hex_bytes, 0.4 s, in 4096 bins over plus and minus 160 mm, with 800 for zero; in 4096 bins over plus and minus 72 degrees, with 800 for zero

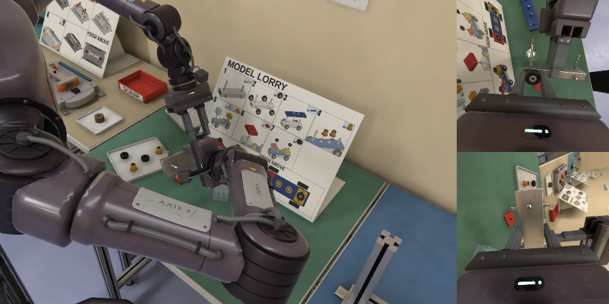R -68 681 736, -51 51 70, -29 -86 42, 44. L -48 643 789, 30 86 -41, -80 0 -59, 31. Base. Camera 807, 3 67 75, 100 -4 0

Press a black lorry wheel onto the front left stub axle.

7FF7FE7FD800800800B1B8047FE908800800800FEF800800800
